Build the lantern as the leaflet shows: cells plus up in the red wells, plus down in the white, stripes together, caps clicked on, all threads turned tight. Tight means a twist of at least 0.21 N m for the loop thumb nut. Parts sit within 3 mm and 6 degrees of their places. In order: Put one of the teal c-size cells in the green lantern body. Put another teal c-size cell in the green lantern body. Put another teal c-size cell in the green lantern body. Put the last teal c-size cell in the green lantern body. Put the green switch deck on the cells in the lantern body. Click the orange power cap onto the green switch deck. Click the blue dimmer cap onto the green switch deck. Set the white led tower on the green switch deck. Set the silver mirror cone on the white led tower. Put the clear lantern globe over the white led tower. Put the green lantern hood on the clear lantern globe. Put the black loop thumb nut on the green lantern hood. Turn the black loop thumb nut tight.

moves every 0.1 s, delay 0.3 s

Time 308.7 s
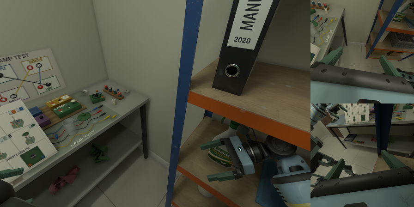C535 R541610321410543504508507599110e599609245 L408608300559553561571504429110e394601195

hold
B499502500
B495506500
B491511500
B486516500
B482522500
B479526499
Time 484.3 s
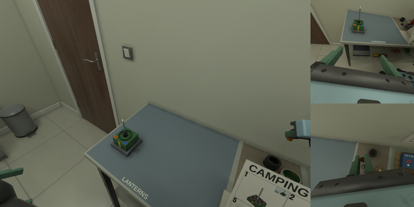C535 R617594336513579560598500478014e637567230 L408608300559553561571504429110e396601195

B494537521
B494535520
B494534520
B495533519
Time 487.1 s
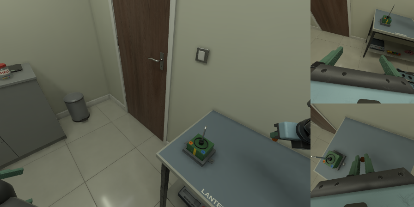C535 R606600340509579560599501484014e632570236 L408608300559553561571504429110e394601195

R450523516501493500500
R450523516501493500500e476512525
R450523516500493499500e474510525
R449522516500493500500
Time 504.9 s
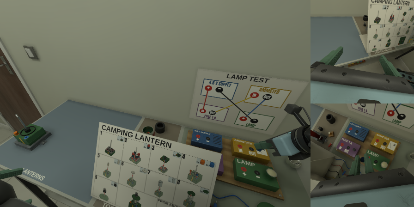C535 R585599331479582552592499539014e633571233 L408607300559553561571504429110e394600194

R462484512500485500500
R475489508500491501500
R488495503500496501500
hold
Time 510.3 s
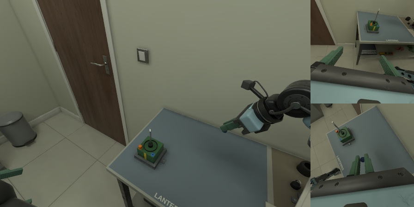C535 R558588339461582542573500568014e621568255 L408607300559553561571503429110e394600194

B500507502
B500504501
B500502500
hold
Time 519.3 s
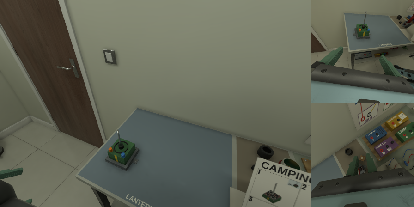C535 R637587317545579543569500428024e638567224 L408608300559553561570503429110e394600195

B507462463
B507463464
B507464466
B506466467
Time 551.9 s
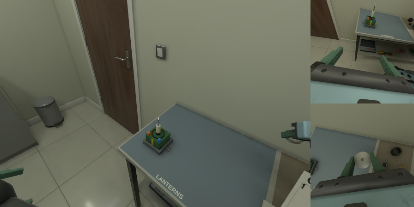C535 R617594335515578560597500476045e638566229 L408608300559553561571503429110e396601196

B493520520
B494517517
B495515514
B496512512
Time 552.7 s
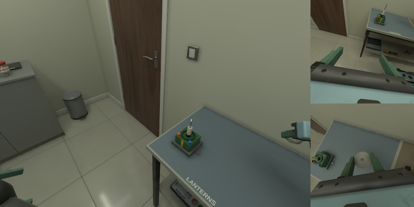C535 R617594335515578560597500476045e636566230 L408608300559553561571503429110e395601195

hold
R488502505500496500500
R472504511500492500500
R457506517500488500500
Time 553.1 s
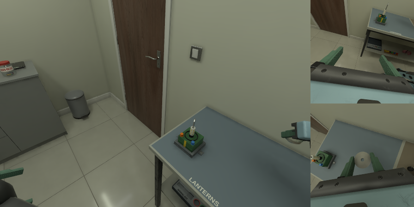C535 R617594335515578560597500476045e636566230 L408608300559553561571504429110e394601195

R448506521500485500500
R444507522500484500500
R443508522500483500500
R443508522500483500500
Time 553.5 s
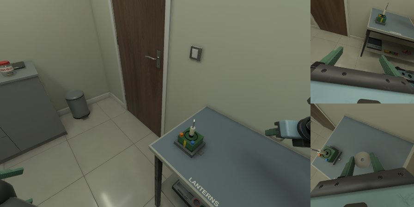C535 R603596340506578562600500490045e633568236 L408608300559553561571504429110e394601195

R442508522500483500500e477503531
R442508522500483500500
R443507522501483500500
R445507520500484500500
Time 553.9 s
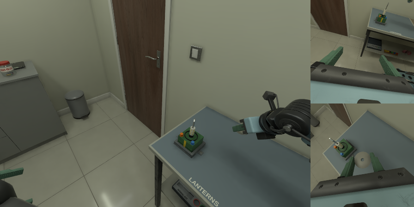C535 R578599350490579561599500516045e624572250 L408608300559553561571504429110e394601195

R449507519500485500500
R461504515500489501500
R475503509501493501500
R488501504501496500500
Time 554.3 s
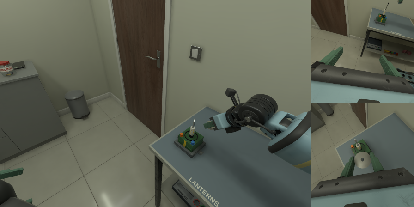C535 R553603359476579557592500540045e611573263 L408608300559553561571504429110e394600195

hold
hold
hold
R500501511
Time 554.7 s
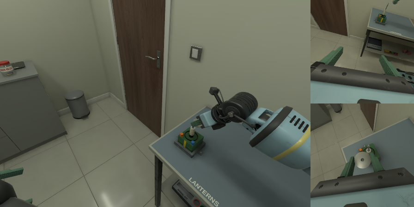C535 R544604363470578555587500549045e603573269 L408608300559553561571504429110e394600195

R500502523499500500500
R500502531
R500503531
R500505520
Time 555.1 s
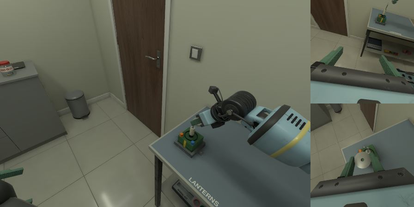C535 R544604366470578554587500549045e602573270 L408608300559553561571504429110e394601195

R500508507
R501508500
R500507499
R500504500
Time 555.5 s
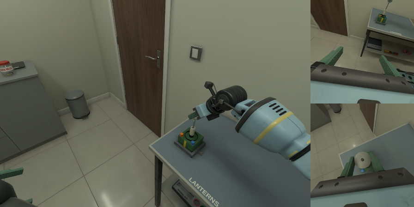C535 R544606376470579554587500549045e592570276 L408608300559553561571503429110e394600195

hold
hold
hold
R500512500
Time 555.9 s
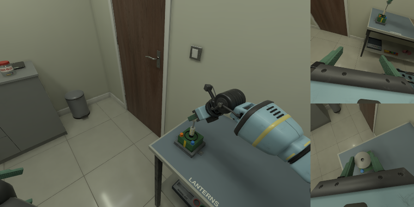C535 R544609376470579554587500549045e592572276 L408608300559553561571504429110e394600195

R500524500
R500526500
R500519499
R500514499
R500511499500500500512
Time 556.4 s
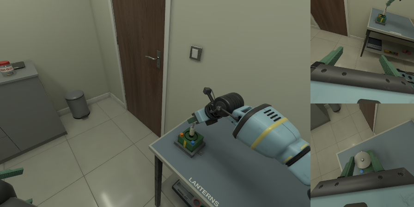C535 R544614376470579554587500549045e591574276 L408608300559553561571504429110e394601195

R500507500
hold
hold
hold
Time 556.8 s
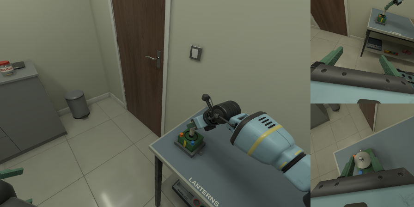C535 R544620376470578554587500549046e590577275 L408608300559553561571504429110e394601195

hold
R506497488
R514494476
R524487469500502500500
R531479467500504500500
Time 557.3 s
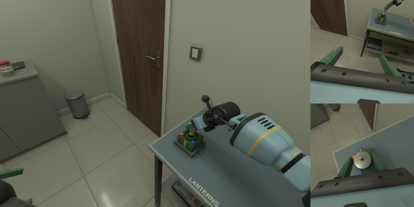C535 R544621376470579554587500549057e590578275 L408608300559553561571504429110e394601195

R538470474500506500500
R543464483499509501500
R546461488499511501500
R547461489500511500500
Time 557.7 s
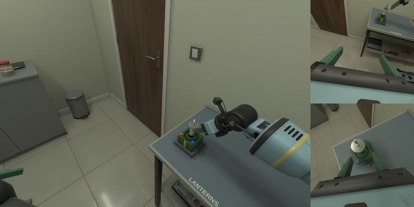C535 R553615364472578555589500546057e605578266 L408608300559553561571504429110e394601195

R546461488500511500500
R546461487500511500500
R546461488500511500500
R546462488500511500500
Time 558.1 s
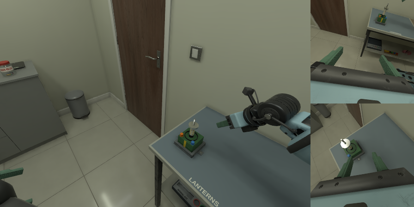C535 R573599358480578559595500532057e618571257 L408608300559553561571504429110e394601195

R544464488499511500500
R542465489500510500500
R532473492500507500500
R521483495500505500500
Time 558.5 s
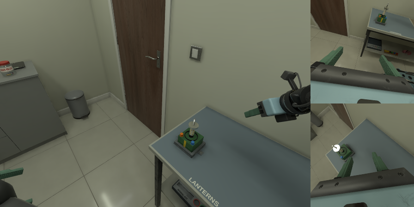C535 R593582352490578562599500515057e626563250 L408608300559553561571504429110e394601195

R510492498
hold
hold
hold
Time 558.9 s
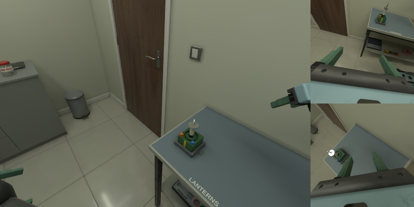C535 R608570349497578562600501504057e630557246 L408608300559553561571504429110e394601195

hold
hold
R499500500
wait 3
B500500498
B500500490
B500500479
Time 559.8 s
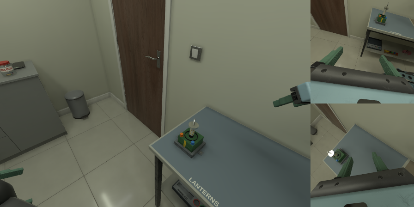C535 R608570348498578562600500503057e630557246 L408608300559553561571504429110e394601195

B500499467
R500500500 B500498457
B500498448
B500498440
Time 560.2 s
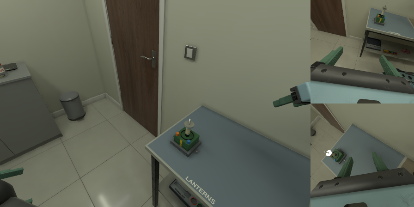C535 R608570348498578562600500503057e630557248 L408608300559553561571504429110e394601193

B499498433
B499498429
B500498425
B500498423
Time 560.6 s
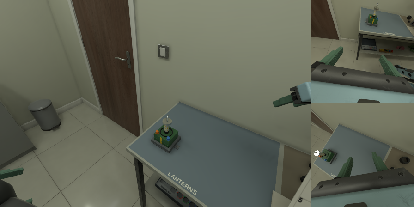C535 R608570348498578562600500503057e629557249 L408608300559553561571503429110e394600192

B500498423
B500498425
B500498428
B499498432
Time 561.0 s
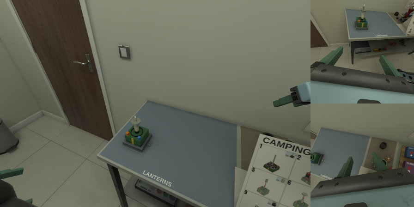C535 R608570348498578562600500503057e629557250 L408608300559553561570503429110e394600192

B499498439
B500499447
B500499456
B500499466
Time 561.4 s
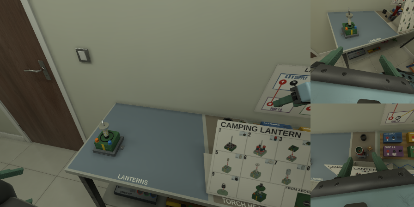C535 R608570348497578562600501503057e629557249 L408608300559553561570503429110e394600192

B500499476
B500500487
hold
hold
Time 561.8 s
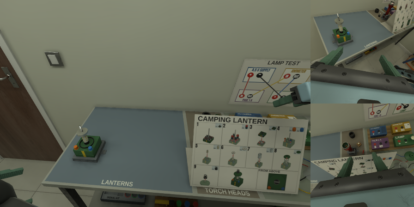C535 R608570348497578562600501503057e630557247 L408608300559553561571503429110e394600194

hold
hold
hold
R510510497500502500519
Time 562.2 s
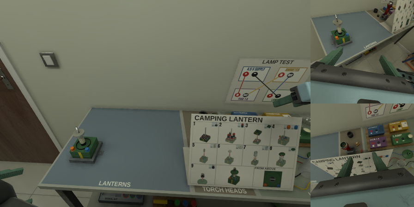C535 R608570348498578562600500503057e630557246 L408608300559553561571503429110e394600195

R521520494500505500500
R533532490500508500500
R540538488500509500500
R544542486500510500500
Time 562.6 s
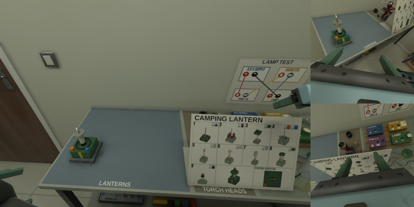C535 R611573348499578562600500501073e631558245 L408608300559553561571503429110e394601195

R545542486500511499500
R545543486500511499500
R544542487500510500500
R544542486500511500500
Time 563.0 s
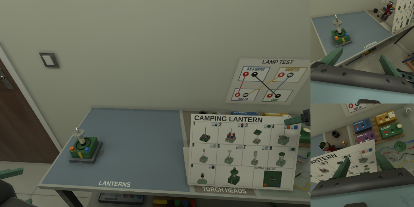C535 R629589343508578562599501487076e634563235 L408608300559553561571504429110e394601195

R544542486501511499500
R543541486500510499500
R540538487500509500500
R530529491500507500500
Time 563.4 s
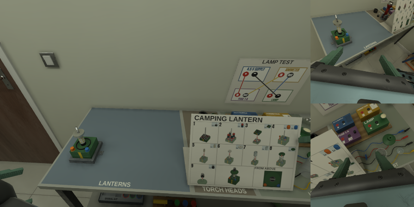C535 R648608337518578559596500470076e636569227 L408608300559553561571504429110e394601195

R520519494500505499500
R510509497500503499500
hold
hold
